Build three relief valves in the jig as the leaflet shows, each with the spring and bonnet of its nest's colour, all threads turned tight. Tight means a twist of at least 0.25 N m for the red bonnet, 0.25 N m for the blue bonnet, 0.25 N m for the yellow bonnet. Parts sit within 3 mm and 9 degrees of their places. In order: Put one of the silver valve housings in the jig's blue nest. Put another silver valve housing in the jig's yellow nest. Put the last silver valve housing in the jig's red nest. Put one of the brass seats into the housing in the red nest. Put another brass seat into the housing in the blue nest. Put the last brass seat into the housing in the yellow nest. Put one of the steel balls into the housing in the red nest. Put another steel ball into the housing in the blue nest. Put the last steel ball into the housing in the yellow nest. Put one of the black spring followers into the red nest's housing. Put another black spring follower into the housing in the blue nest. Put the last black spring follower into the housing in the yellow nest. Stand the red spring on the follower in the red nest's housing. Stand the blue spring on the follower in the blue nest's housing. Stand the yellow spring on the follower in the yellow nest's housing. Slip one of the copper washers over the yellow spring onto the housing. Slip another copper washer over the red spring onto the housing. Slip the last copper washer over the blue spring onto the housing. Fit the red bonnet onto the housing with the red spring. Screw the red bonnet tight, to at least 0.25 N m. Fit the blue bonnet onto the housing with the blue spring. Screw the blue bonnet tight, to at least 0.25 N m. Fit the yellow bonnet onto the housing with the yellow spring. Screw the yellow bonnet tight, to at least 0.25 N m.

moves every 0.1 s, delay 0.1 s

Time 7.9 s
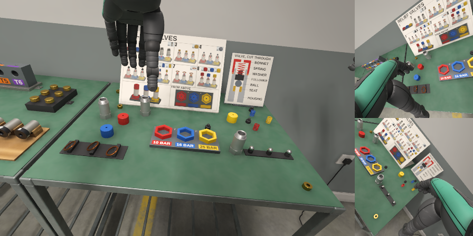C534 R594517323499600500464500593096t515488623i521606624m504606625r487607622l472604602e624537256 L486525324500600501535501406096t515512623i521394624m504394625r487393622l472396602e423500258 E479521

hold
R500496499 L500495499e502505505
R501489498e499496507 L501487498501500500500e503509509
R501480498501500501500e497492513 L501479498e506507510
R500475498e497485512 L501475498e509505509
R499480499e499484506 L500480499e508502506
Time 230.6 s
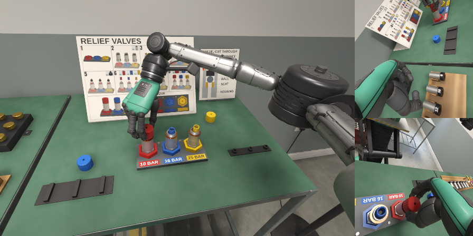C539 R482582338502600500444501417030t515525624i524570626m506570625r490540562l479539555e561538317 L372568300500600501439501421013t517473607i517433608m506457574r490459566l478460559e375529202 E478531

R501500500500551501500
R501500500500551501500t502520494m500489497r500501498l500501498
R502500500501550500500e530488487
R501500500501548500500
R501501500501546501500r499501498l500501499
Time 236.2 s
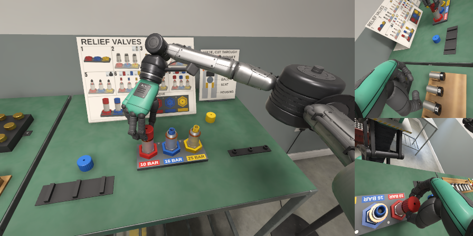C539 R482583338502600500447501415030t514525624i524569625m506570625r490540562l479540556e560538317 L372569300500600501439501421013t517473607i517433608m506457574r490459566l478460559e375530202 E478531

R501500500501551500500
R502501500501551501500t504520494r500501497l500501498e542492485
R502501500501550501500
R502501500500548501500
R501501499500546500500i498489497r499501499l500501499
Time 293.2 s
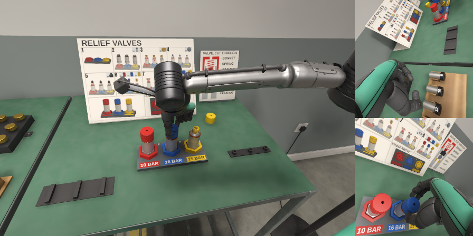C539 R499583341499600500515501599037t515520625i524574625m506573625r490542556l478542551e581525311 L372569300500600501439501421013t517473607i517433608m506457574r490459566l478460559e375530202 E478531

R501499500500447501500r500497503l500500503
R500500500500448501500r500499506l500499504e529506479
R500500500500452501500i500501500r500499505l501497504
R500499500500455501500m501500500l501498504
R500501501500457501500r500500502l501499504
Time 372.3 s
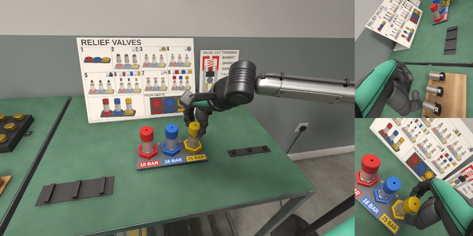C539 R516584344500600499452501588041t516519624i524575626m506575625r490542559l478541553e607530291 L372569300500600501439501421013t517473607i517433608m506457574r490459566l478460559e375530202 E478531

R500500501499456501500t499500500r500499505l501498503
R500499501499456501500r500500504l501499503
R499500501500455501500
R499500501500454501500r500500502e484494519
R500500501500451501500r500500501l500500501
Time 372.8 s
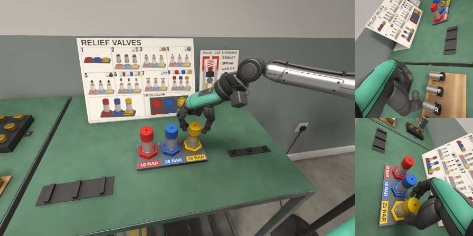C539 R516584345500600499403500523041t515519624i524575626m506575625r490540565l479539558e606531292 L372569300500600501439501421013t517473607i517433608m506457574r490459566l478460559e375530202 E478531

R500499501500449501500
R500499500499448501500e465497529
R501500500500448500500
R501500501500447500500e457495526
R501500501500447500500
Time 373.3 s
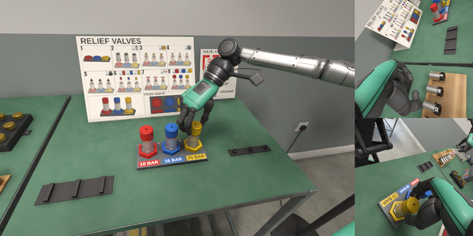C539 R517583345499600499424499435041t515519624i524575626m506575625r490540566l479539559e590528306 L372568300500600501439501421013t517473607i517433608m506457574r490459566l478460559e375529202 E478531

R500500500500448500500
R500500499501452499500e464498514
R500500500501469499500
hold
hold
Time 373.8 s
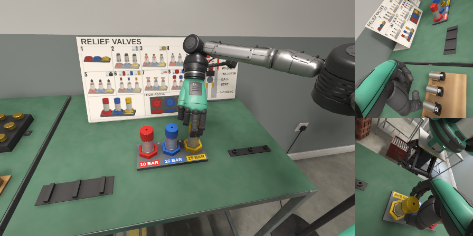C539 R517583345499600500499500400041t515519624i524575626m506575625r490540566l479539559e572527314 L372569300500600501439501421013t517473607i517433608m506457574r490459566l478460559e375529202 E478531

R501500499500500499500
Rt500503500i500497500m500497500
R500500500t500505500i500495500m500495500
Rt500505500i500494500m500495500
R501501500t500505500i500494500m500495500
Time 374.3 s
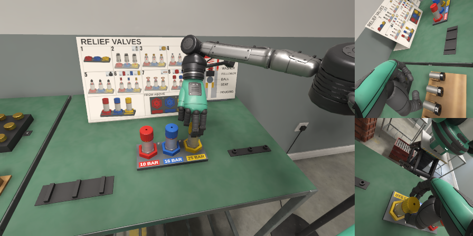C539 R517583345500600499501499400036t515521624i524572626m506572625r490540566l479539559e571527314 L372569300500600501439501421013t517473607i517433608m506457574r490459566l478460559e375529202 E478531

Rt500504499i500497499m500498499
Rt501515496i499493498m500493497r500500498l500501498
R500500500500504500500t503526493i498489497m500489496r500500497l501500497
R500500500500523500500t503528491i498487496m500487495r500500497l501501497
R501500500500543500500t503528491i498486496m500486495r500500497l501501497e531501489
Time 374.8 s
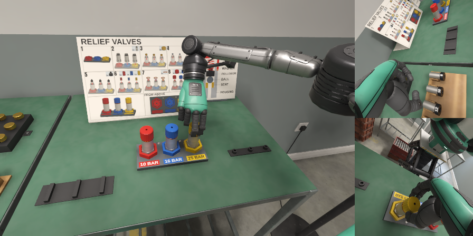C539 R517584345500600500494500400030t515524624i524569625m506570625r490540564l479539557e572527314 L372569300500600501439501421013t517473607i517433608m506457574r490459566l478460559e375529202 E478531

R502501500500552500500i498485496r500500497
R501501500500554500500r500500497l500500498
R501500500500554500500r500500497l500500498e544502474
R501501500500554500500
R500501500500554500500i498486496r500501497l500501498
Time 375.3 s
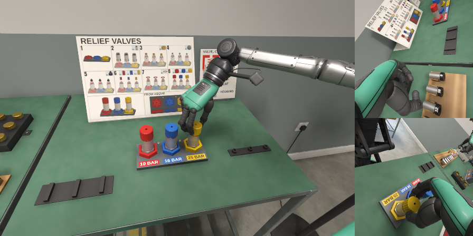C539 R517583345500600499414500449030t514525624i524569625m506570625r490540559l479540553e592528305 L372568300500600501439501421013t517473607i517433608m506457574r490459566l478460559e375529202 E478531

R500501500501554500500e533503470
R499501499501550500500
R499501499500547500500
R499501499500545500500t504528491r500501499l500501499
R499501499500544500500
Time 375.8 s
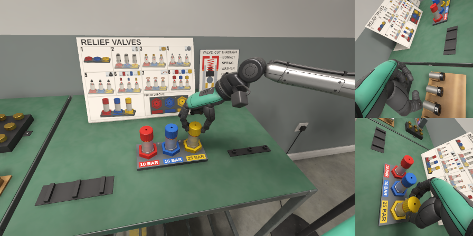C539 R517584345499600498408500540030t514524624i524569625m506570625r490541557l478541552e607530291 L372569300500600501439501421013t517473607i517433608m506457574r490459566l478460559e375529202 E478531

R499501499500544500500
R498501499500546500500t506528491r499501499
R498501498500547500500
R499501499500550499500
R500501500500551499500e468484531
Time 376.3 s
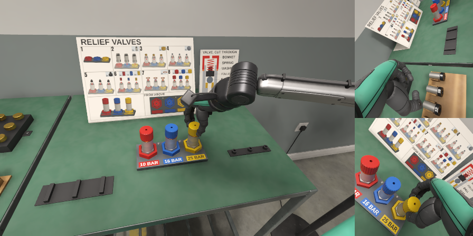C539 R516584344497600499470500595030t514525624i524569625m506570625r490542556l478542551e607530292 L372569300500600501439501421013t517473607i517433608m506457574r490459566l478460559e375529202 E478531

R500501499500536499500
R500500499500515499500
hold
Rt510527491m499485495r500501500
R500500500499501499500t511530489i497486496m499484494
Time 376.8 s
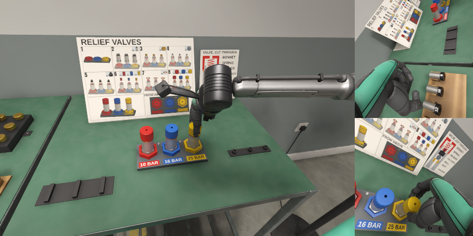C539 R516584344497600500511500599029t511525624i525568625m506570625r490542556l478542551e598526300 L372569300500600501439501421013t517473607i517433608m506457574r490459566l478460559e375530202 E478531

R500501500499506499500t512536485i497482494m499480492
R501501499500512499500t512537484i497481494
R502501499500514500500
R501501500499515500500i496481494
R501501500499516500500
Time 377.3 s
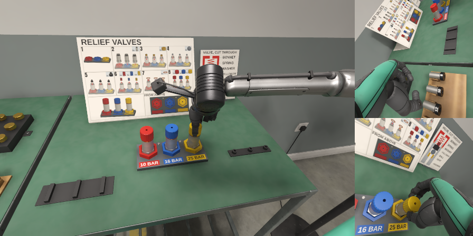C539 R517584344498600500526501597028t512526624i526568625m506570625r490543556l478542551e595525302 L372569300500600501439501421013t517473607i517433608m506457574r490459566l478460559e375529202 E478531

R501501500500515500500
R501501500500515499500
R501501500499516499500t513536484e485496509
R501501500499511500500
Rt515536485i495481494m499479492
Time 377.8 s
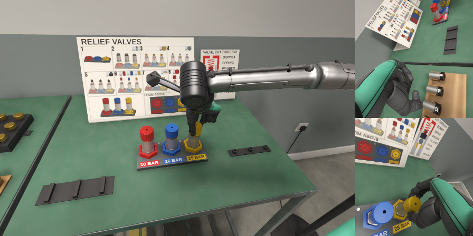C539 R517584344498600500550501586027t511526623i526568625m506570625r490543556l478542551e588523307 L372569300500600501439501421013t517473607i517433608m506457574r490459566l478460559e375529202 E478531

R502501499500502500500
Rt516537484
Rt514532488i496483495m500482494
Rt506514497i498493498m500492498
Rt499500500i501500500m501500500
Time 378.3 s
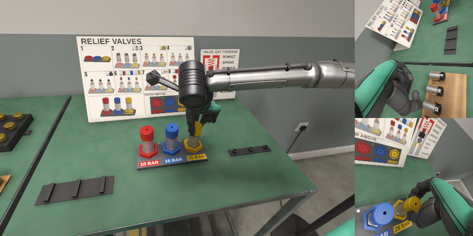C539 R516584344498600501551500586028t512526624i525568625m505570625r490543556l478542551e587523307 L372569300500600501439501421013t517473607i517433608m506457574r490459566l478460559e375529202 E478531

R502500499t499499500i500501500m500501500
Rt500499500i500501500m500502500
R501500500t500499500i499502500m500502500
Rt500496500i499504500m500504500
Rt502491500i499507500m500506500r500500503l500499501
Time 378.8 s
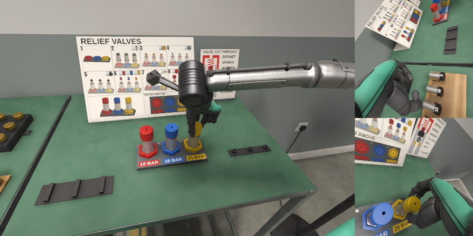C539 R517584344498600500552501585034t511523624i526572625m505573626r490543556l478542551e587523307 L372569300500600501439501421013t517473607i517433608m506457574r490459566l478460559e375529202 E478531

Rt503493500i499506500m501504500r500499504l501498505
Rt503497500i499502500m501500500r500498507l500498504
Ri499499500r500499504l501499506
R500499500t501499500i499501500m500501500r500500503
R502489500t501493500i500507500m500508500r500500502l501500504
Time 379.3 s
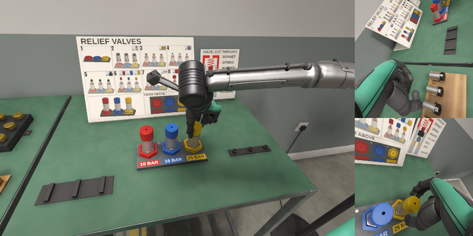C539 R517584344498600500553501585045t514516624i524577625m506576626r490541563l478539557e587523307 L372569300500600501439501421013t517473607i517433608m506457574r490459566l478460559e375529202 E478531

R504477499t501488500i500513500m500513500l500500502
R510469499500500499500t500485500i500515500m500515500r500499501e511489491
R518465499t500489500r500499501
R526465499
R531468499r500499501
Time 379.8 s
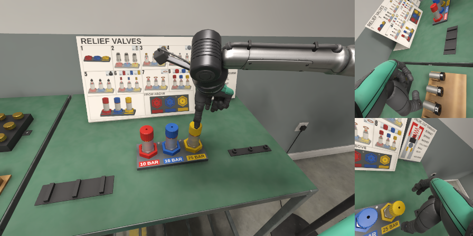C539 R523570344498600500552500585078t515500624i524594626m506594626r490541565l478539560e592519303 L372569300500600501439501421013t517473607i517433608m506457574r490459566l478460559e375529202 E478531

R533472499
R531478499500499499500r500500501
R526484499
R522488499
R513492499
